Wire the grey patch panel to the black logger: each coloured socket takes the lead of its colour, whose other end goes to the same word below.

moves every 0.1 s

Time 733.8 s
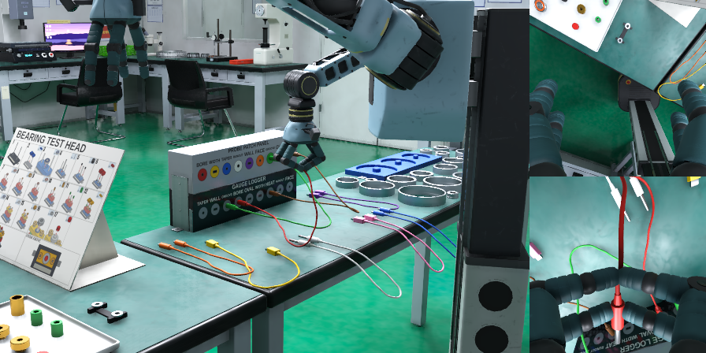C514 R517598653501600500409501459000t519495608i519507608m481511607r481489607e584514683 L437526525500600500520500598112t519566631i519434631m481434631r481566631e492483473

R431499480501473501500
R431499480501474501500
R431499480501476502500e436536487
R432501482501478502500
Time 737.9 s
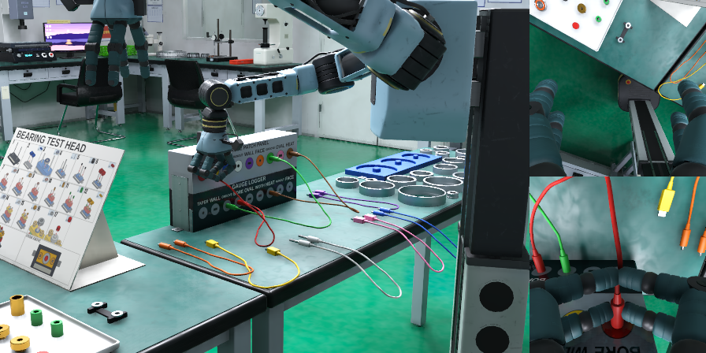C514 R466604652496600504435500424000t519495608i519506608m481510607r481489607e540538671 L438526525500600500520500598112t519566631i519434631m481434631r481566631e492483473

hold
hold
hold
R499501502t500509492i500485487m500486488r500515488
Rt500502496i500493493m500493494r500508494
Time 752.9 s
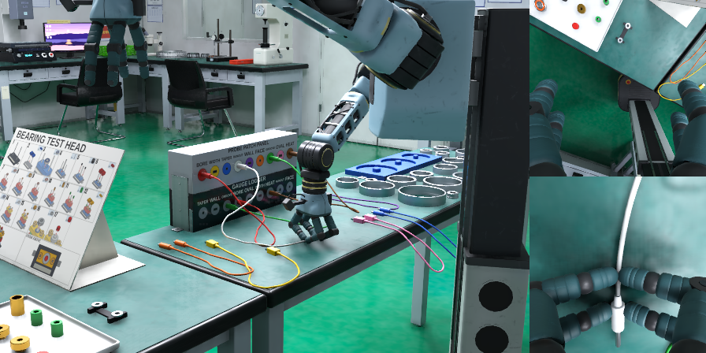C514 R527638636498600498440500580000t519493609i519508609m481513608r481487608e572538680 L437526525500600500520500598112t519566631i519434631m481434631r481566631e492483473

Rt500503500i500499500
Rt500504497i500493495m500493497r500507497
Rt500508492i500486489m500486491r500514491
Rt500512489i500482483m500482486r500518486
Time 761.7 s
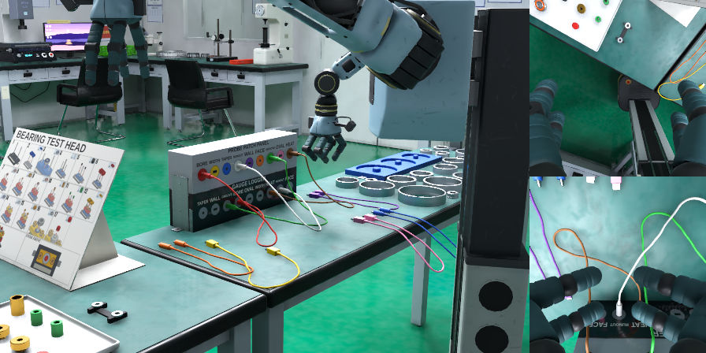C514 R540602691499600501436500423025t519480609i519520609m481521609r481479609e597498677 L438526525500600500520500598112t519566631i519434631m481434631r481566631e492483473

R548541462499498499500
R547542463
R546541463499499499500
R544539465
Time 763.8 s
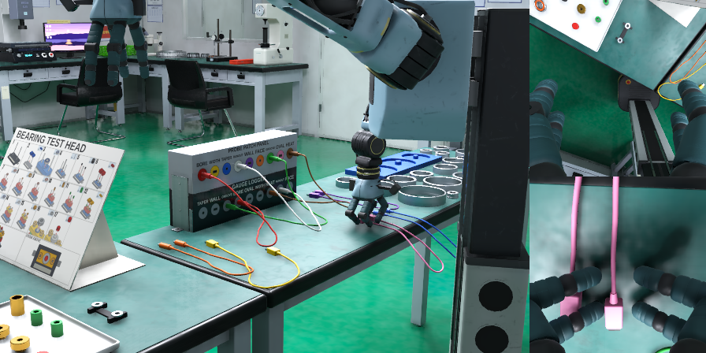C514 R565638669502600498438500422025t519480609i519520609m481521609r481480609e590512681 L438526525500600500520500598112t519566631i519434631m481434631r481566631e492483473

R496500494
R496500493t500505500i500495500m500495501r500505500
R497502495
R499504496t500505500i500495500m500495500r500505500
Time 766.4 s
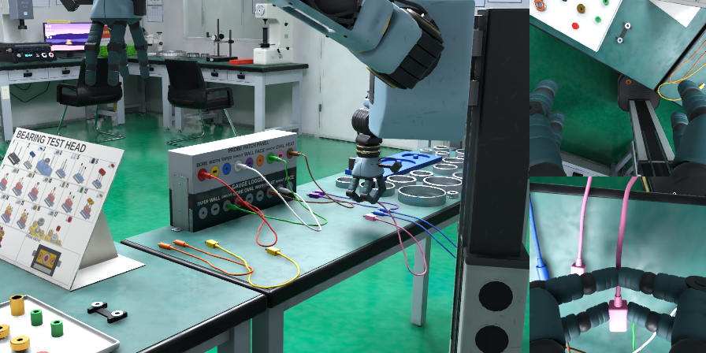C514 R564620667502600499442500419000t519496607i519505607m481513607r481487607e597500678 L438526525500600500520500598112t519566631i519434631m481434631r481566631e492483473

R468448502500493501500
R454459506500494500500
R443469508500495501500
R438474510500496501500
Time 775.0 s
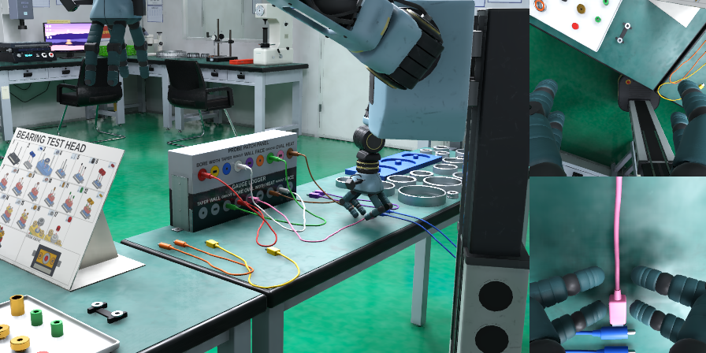C514 R565637679499600498425500566018t519483609i519517609m481518609r481483609e591510681 L437526525500600500520500598112t519566631i519434631m481434631r481566631e492483473

R501508499t500505500i500495500m500495500r500505500
R501504499t500505500i500495500m500495500r500505500
Rt500505500i500495500m500500501r500500501
Rt500505500i500495500
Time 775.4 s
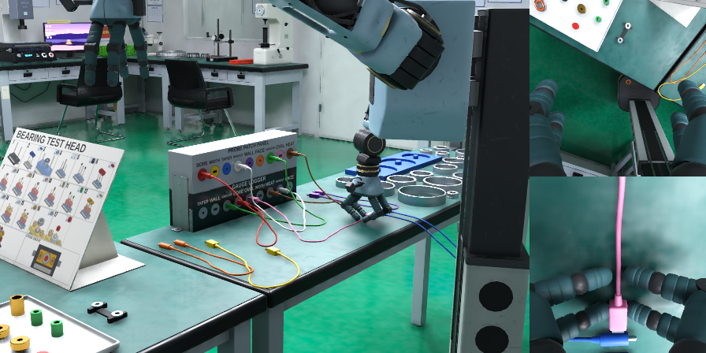C514 R565638679499600499425500566007t519489609i519512609m481515609r481486609e590511681 L438526525500600500520500598112t519566631i519434631m481434631r481566631e492483473

Rt500505500i500495500m500501500r500499500
Rt500505500i500495500
Rt500505500i500495500
Rt500505500i500495500
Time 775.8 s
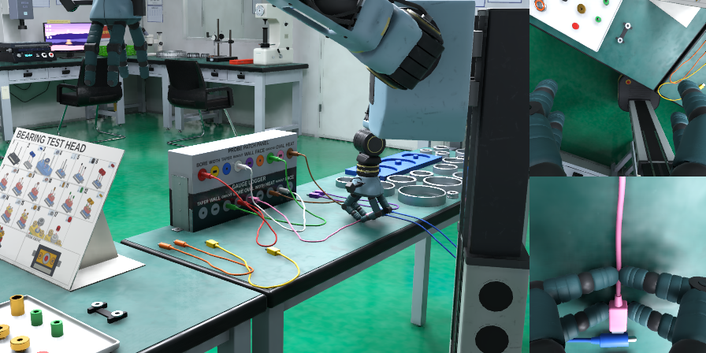C514 R565638679498600498425500566000t519494609i519508609m481515608r481485608e590511681 L437526525500600500520500598112t519566631i519434631m481434631r481566631e492483473

Rt500503497i500495496m500495498r500505498
Rt500509492i500485488m500485490r500515490
Rt500514486i500478478m500478481r500522481
Rt500515485i500478476m500478479r500522479
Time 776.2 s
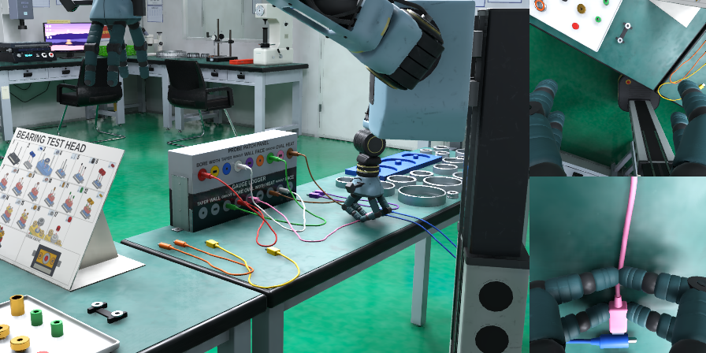C514 R565639679498600498425500566000t519495608i519507608m481513607r481487607e590511681 L437526525500600500520500598112t519566631i519434631m481434631r481566631e492483473

hold
Ri500479477m500479480r500521480
R501496499
R502485499
R502469498500496500500
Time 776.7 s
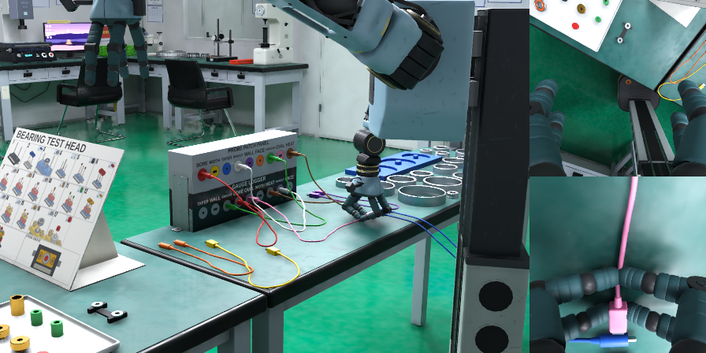C514 R565638679498600498425500566000t519495608i519506608m481513607r481487607e591510681 L437526525500600500520500598112t519566631i519434631m481434631r481566631e492483473

R503453497500489500500e520461488
R499443498500479500500
R493438502500470499500
R482441509501463499500
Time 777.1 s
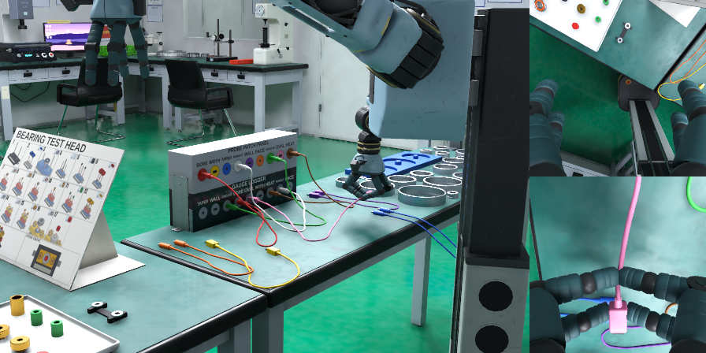C514 R565621679499600498414500551000t519495608i519506608m481513607r481487607e597496677 L438526525500600500520500598112t519566631i519434631m481434631r481566631e492483473

R470448516501457499500
R460457522501454499500
R454464526500453499500e500502501
R452468528500453500500
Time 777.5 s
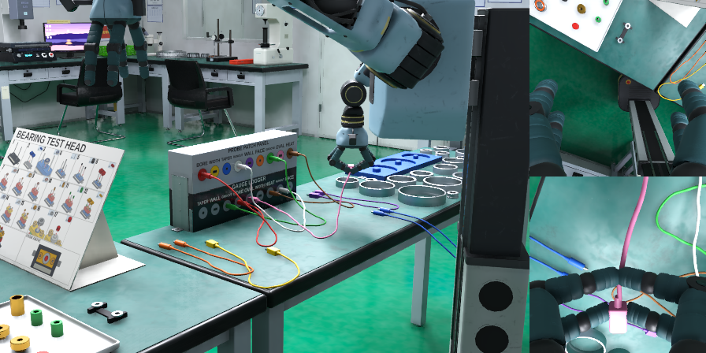C514 R554606686501600500400501504000t519495608i519506608m481513607r481487607e598489674 L437526525500600500520500598112t519566631i519434631m481434631r481566631e492483473

R451471529501453500500
R450474530501454501500
R447478531502455501500
R447489531501459501500
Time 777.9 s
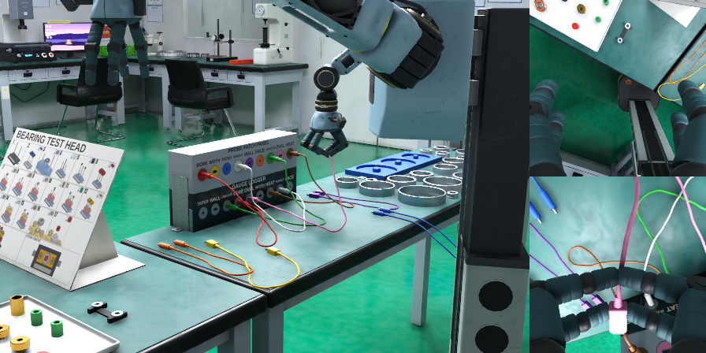C514 R537597696501600500412501453000t519495608i519506608m481513607r481487607e595496677 L438526525500600500520500598112t519566631i519434631m481434631r481566631e492483473

R451504530501464501500
R461518525501473501500
R473526519502484501500
R485524511
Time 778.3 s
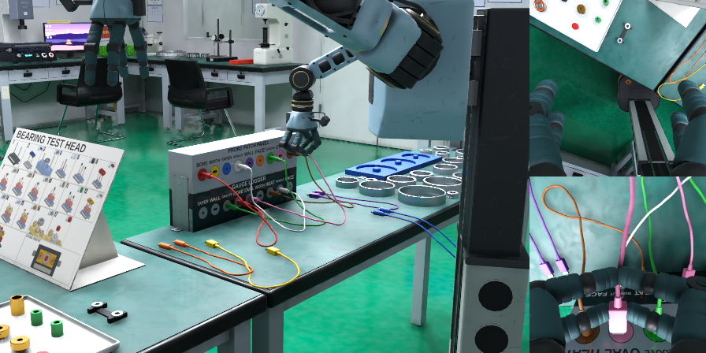C514 R522600705500600501433500426000t519495608i519506608m481513607r481487607e586508682 L437526526500600500520500598112t519566631i519434631m481434631r481566631e492483473

R494516505
hold
hold
hold
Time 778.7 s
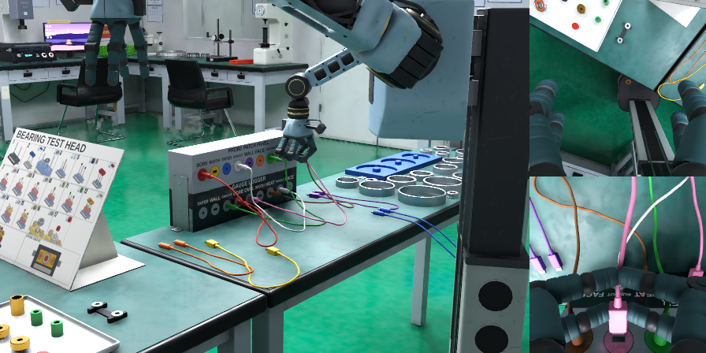C514 R521604707499600502434501425000t519495608i519506608m481513607r481487607e584512683 L438526525500600500520500598112t519566631i519434631m481434631r481566631e492483473

hold
R501499499500500500500
R500498500498499499500
R498497501497499498500
R496498502497499498500
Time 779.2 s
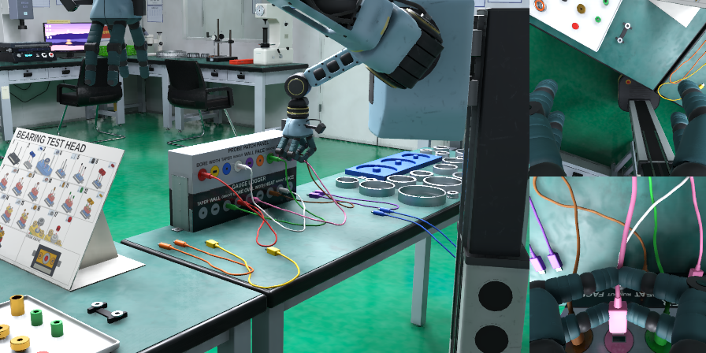C514 R520604707500600501435501424000t519495608i519506608m481513607r481487607e584512683 L438526525500600500520500598112t519566631i519434631m481434631r481566631e492483473

R495499503
R495499503
R496499503
R496499503
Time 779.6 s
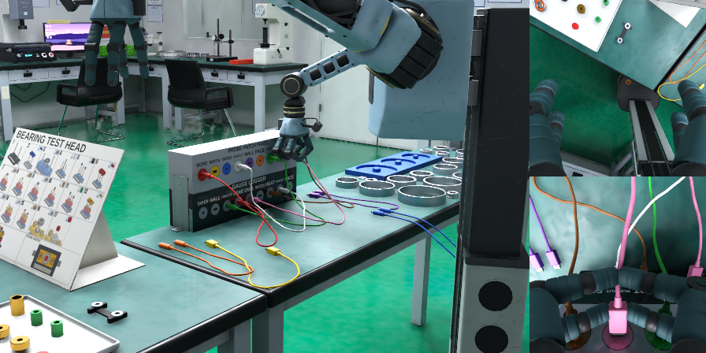C514 R519604708501600499435500424000t519495608i519506608m481513607r481487607e582515683 L437526526500600500520500598112t519566631i519434631m481434631r481566631e492483473

R496499504
R495499504
R494499505
R493499505
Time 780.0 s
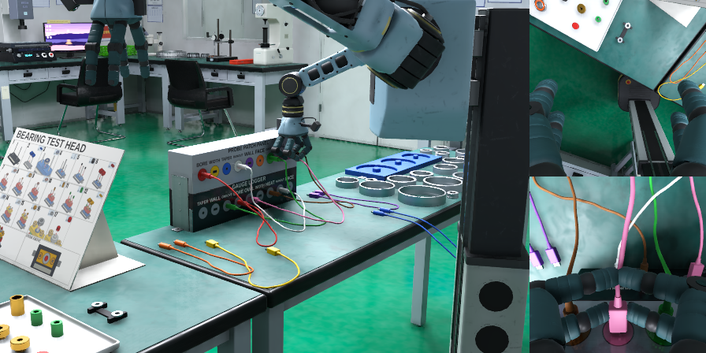C514 R518604709502600499435500424000t519495608i519506608m481513607r481487607e581516683 L438526525500600500520500598112t519566631i519434631m481434631r481566631e492483473

R492500506
R492500506
R492499507
hold
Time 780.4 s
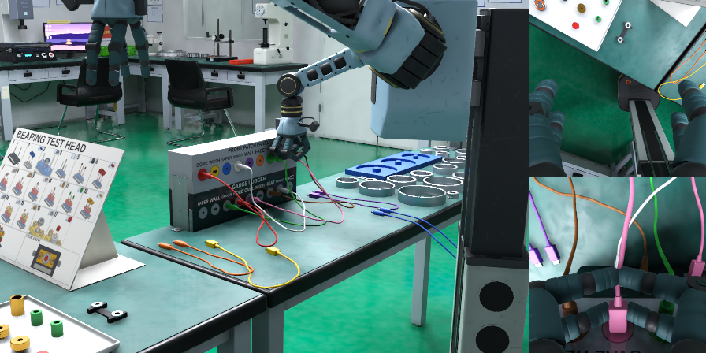C514 R517604710502600499435500424000t519495608i519506608m481513607r481487607e579518683 L438525525500600500520500598112t519566631i519434631m481434631r481566631e492483473

hold
R499501501
R499500501
hold
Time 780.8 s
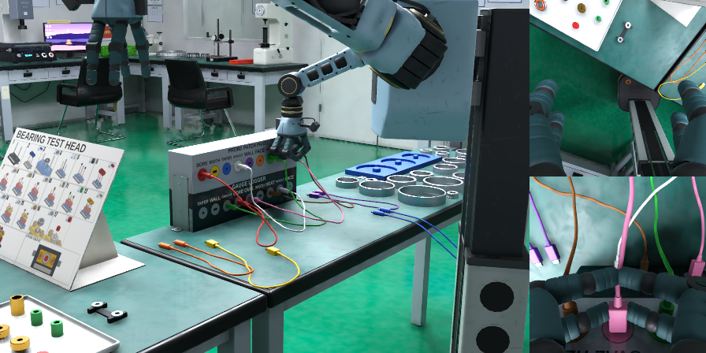C514 R517604710501600500435500424000t519495608i519506608m481513607r481487607e580517683 L438525525500600500520500598112t519566631i519434631m481434631r481566631e492483473

hold
R497500502
R497500502
R497499502t500513487i500480479m500480482r500520482
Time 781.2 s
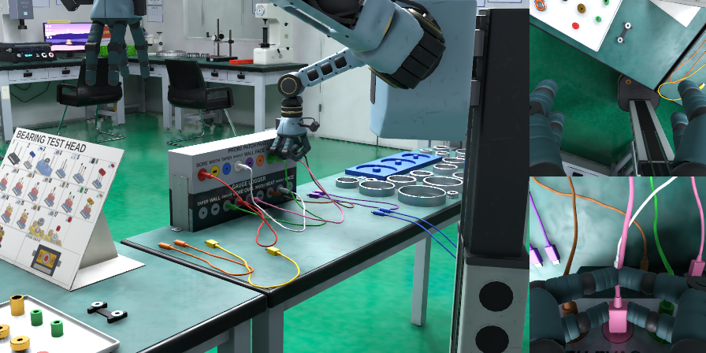C514 R517604710501600499435500424000t519495608i519506608m481513607r481487607e580517683 L438526525500600500520500598112t519566631i519434631m481434631r481566631e492483473

Rt500505494i500489489m500487490r500513490
R498499501t500493499i500504498m500499499r500501499
Rt500487501i500512501m500505502r500495502
Rt500486502i500514502m500506502r500495502
R500500500m500505502r500495502
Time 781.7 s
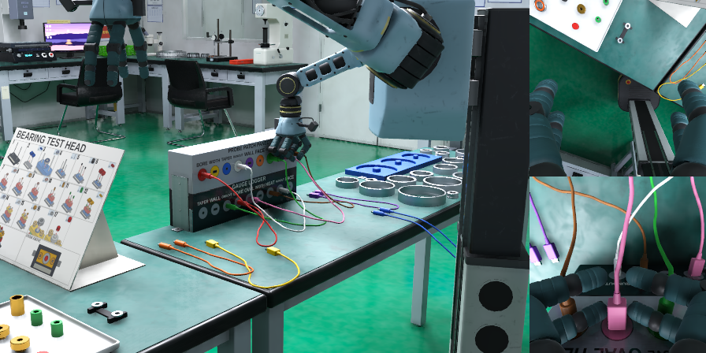C514 R516604710501600499435500424018t519482609i519516609m481517608r481483609e580517683 L437526526500600500520500598112t519566631i519434631m481434631r481566631e492483473

R504494499t500497501i500505501m500503501
R509480500i500501500
R516470508500499500500t500499500i500502500m500503500r500497500
R528471522500497500500m500502500r500499500
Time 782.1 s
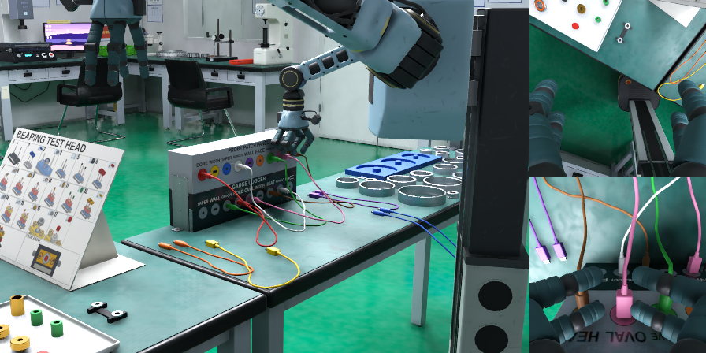C514 R519598712501600499435500424023t519480609i519520609m481520609r481479609e582514683 L438526525500600500520500598112t519566631i519434631m481434631r481566631e492483473

R538484536500496500500i500501500m500501500
R544502544500494500500
R543519544500493500500
R539536539501492500500
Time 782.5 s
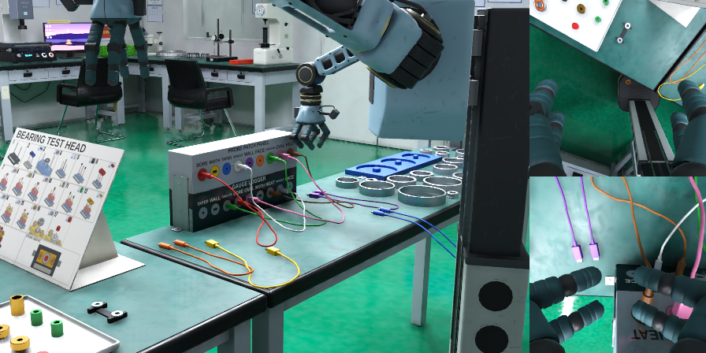C514 R533599725501600498441499419025t519479609i519521609m481521609r481479609e585510682 L438526525500600500520500598112t519566631i519434631m481434631r481566631e492483473

R532548531501492500500
R522556521501493500500
R514557512501494500500
R507552504
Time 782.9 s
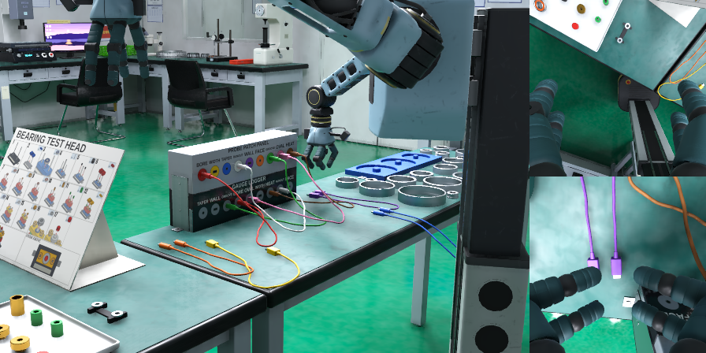C514 R540617733501600498447499415025t519479609i519521609m481521609r481479609e581519683 L437526526500600500520500598112t519566631i519434631m481434631r481566631e492483473

R504540500501497500500
R502524498
hold
R501502498501500500500
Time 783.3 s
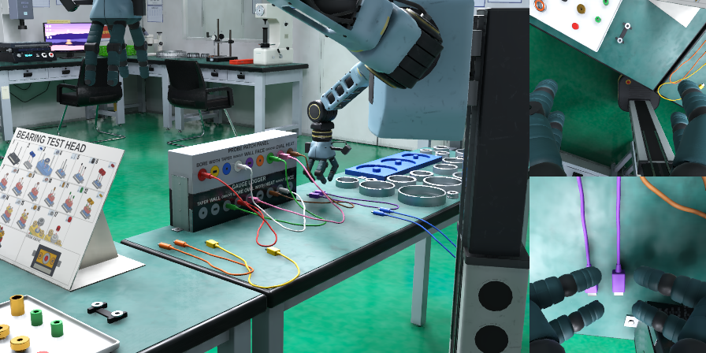C514 R540625733501600499449499414025t519479609i519521609m481521609r481479609e577526683 L437526525500600500520500598112t519566631i519434631m481434631r481566631e492483473

hold
hold
R501507498
R501516497
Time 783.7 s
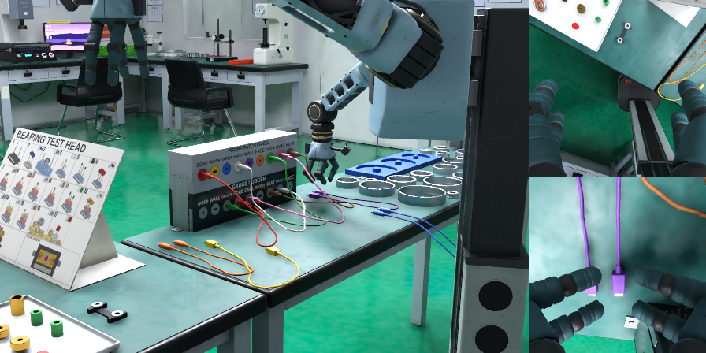C514 R540626733501600499449500414025t519479609i519521609m481521609r481479609e577526683 L438526525500600500520500598112t519566631i519434631m481434631r481566631e492483473

R502524495500500499500
R502526495
R502524496
R501519497
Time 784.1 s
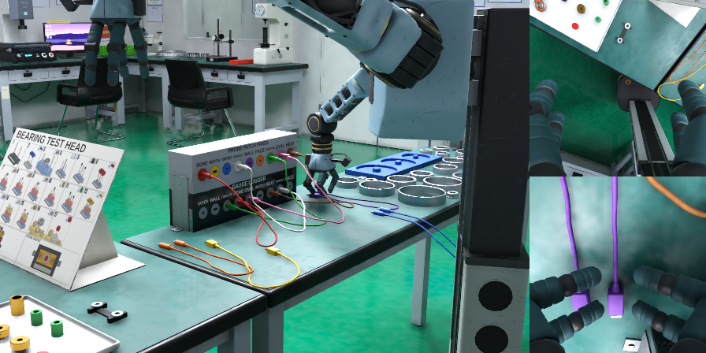C514 R541635732502600499449500414025t519479609i519521609m481521609r481479609e574532682 L437526526500600500520500598112t519566631i519434631m481434631r481566631e492483473

R501513498
R500508499
R499504497
R499502496
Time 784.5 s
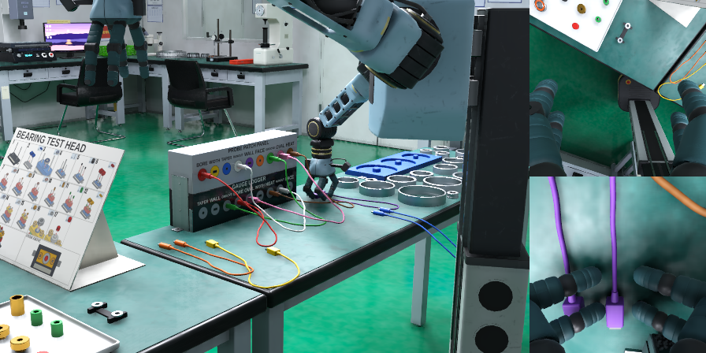C514 R540638731502600499449500414025t519479609i519521609m481521609r481481608e572536681 L438526525500600500520500598112t519566631i519434631m481434631r481566631e492483473

R498501494r500498501
R498500494t500505500i500495500m500495500r500504501
R499501495
R500503497t500505500i500495500m500495500
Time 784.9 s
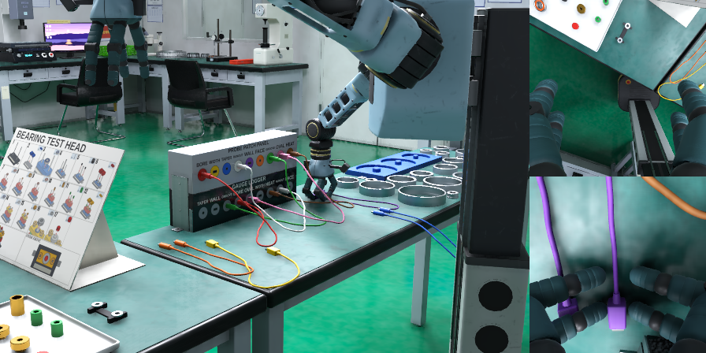C514 R540638730502600500449501414017t519484609i519517609m481517609r481484609e573535681 L438526525500600500520500598112t519566631i519434631m481434631r481566631e492483473

R500504498t500505500i500495500m500495500r500505500
Rt500505500i500495500r500505500
Rt500505500i500495500m500501500r500499500
Rt500505500i500495500
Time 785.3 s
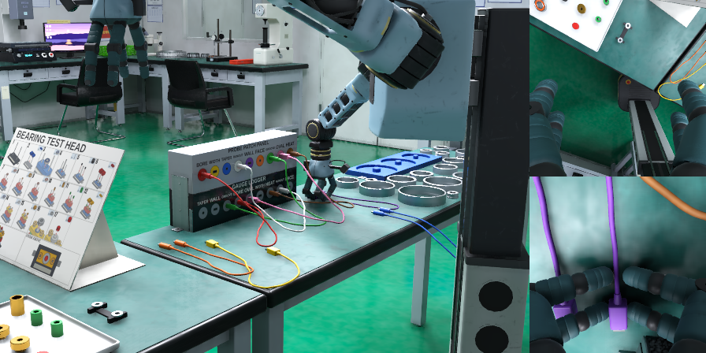C514 R540638730501600500449500414005t519490609i519511609m481515608r481485608e572536681 L438526525500600500520500598112t519566631i519434631m481434631r481566631e492483473

Rt500505500i500495500
Rt500504500m500501501r500499501
Rt500504501i500496501
Rt500504501i500496501
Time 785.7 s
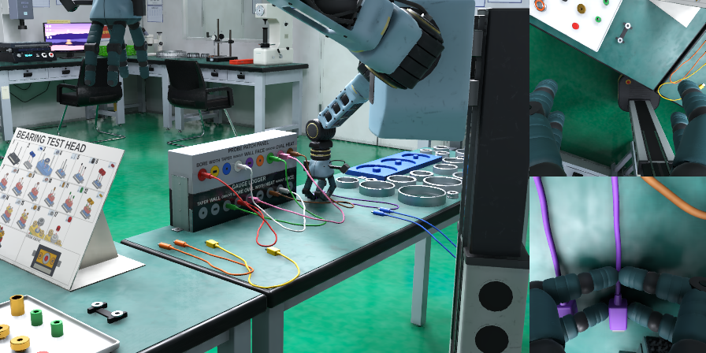C514 R540638730502600500449500414000t519494609i519508609m481516608r481484608e572536681 L438526525500600500520500598112t519566631i519434631m481434631r481566631e492483473

Rt500500501i500499500m500501501
R501503499t500506495i500490493m500490495r500510495
Rt500512489i500482484m500481486r500519486
Rt500515484i500478475m500477478r500523478
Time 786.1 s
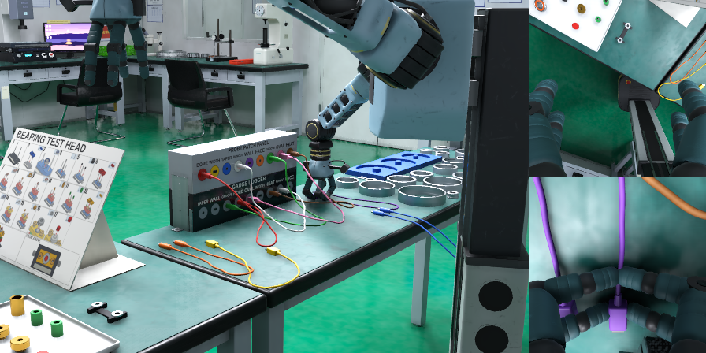C514 R540639730502600499449500414000t519495608i519506608m481513607r481487607e572536681 L437526525500600500520500598112t519566631i519434631m481434631r481566631e492483473

Rt500514486i500479477m500479480r500522480
Rr500521480
hold
R501500499
R501491499
R501479499
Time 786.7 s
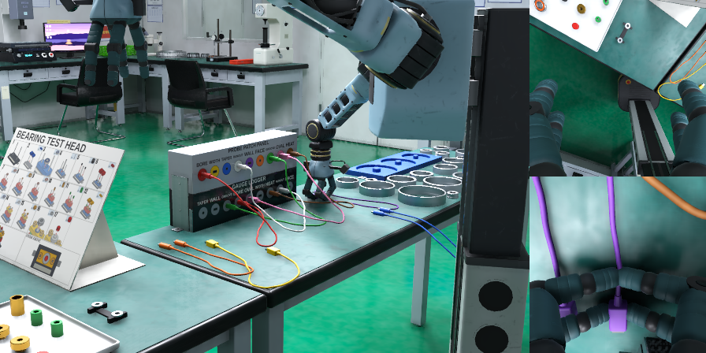C514 R540639730502600499449500414000t519496607i519506607m481513607r481487607e572535681 L437526525500600500520500598112t519566631i519434631m481434631r481566631e492483473

R501460499500501500500
R500445498
R500435498500502500500
R500431498500502500500
